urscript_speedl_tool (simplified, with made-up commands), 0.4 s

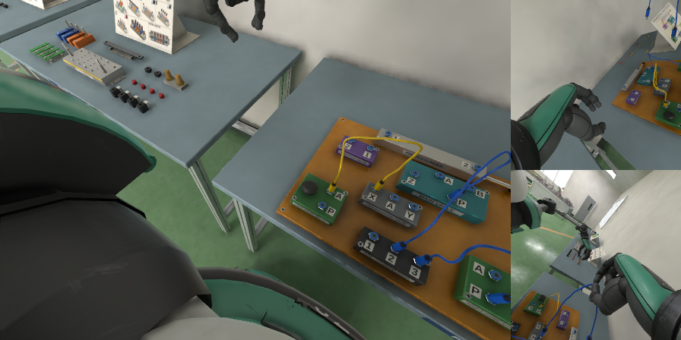R 315 -12 164, -34 90 26, -72 -43 54, 0, tips 18 39 107, 19 52 108, 6 45 62, -10 43 56, -22 41 51. L -29 180 424, 30 95 -6, -89 26 -37, 31, tips 15 -24 124, 24 -70 126, 6 -70 126, -10 -40 66, -21 -39 60. Base. Head 35 52. Camera 1315, -4 83 55, 100 5 0

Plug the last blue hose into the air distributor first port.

right: speedl(in_tool([0.000, 0.000, 0.000, 0.00, 0.00, 0.00]), a=5)
right: rq_move(255)
right: set_thumb([0.000, 0.000, 0.000])
right: set_index([0.000, 0.000, 0.000])
right: set_middle([0.000, 0.000, 0.000])
right: set_ring([0.000, 0.000, 0.000])
right: set_little([0.000, 0.000, 0.000])
left: speedl(in_tool([0.000, 0.000, 0.000, 0.00, 0.00, 0.00]), a=5)
left: rq_move(174)
left: set_thumb([0.000, 0.000, 0.000])
left: set_index([0.000, 0.000, 0.000])
left: set_middle([0.000, 0.000, 0.000])
left: set_ring([0.000, 0.000, 0.000])
left: set_little([0.000, 0.000, 0.000])
set_base([0.000, 0.000, 0.000])
set_head([0.00, 0.00])
